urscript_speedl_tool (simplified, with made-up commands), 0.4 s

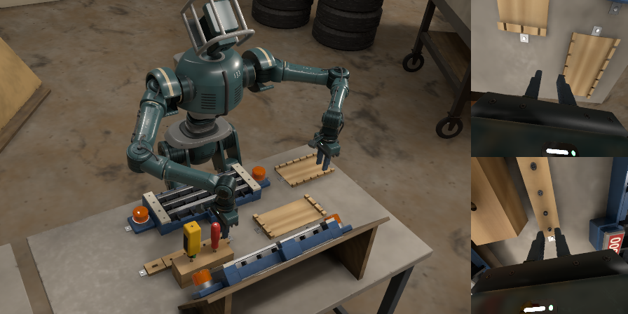R 41 1247 1176, 0 100 0, -52 0 86, 21. L 414 1164 1478, 0 100 0, -43 0 90, 30. Base. Camera 1296, 4 61 79, 100 -7 0

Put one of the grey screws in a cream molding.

right: speedl(in_tool([0.000, 0.001, 0.041, 0.00, 0.00, 0.00]), a=5)
right: rq_move(214)
left: speedl(in_tool([0.000, 0.000, 0.000, 0.00, 0.00, 0.00]), a=5)
left: rq_move(185)
set_base([0.000, 0.000, 0.000])
